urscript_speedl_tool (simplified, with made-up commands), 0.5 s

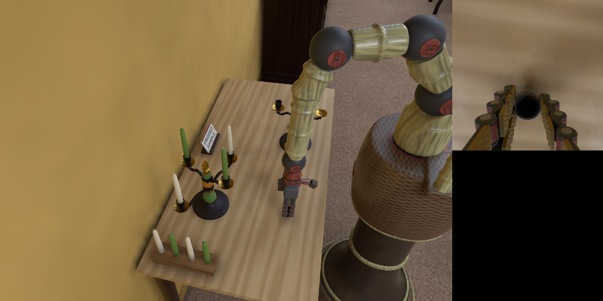R 187 1136 815, 0 100 0, 11 0 99, 28. Base. Camera 1177, -4 70 71, 100 5 0

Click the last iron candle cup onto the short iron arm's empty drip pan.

speedl(in_tool([-0.001, 0.008, -0.028, -0.01, 0.00, 0.00]), a=5)
rq_move(255)
set_base([0.000, 0.000, 0.000])
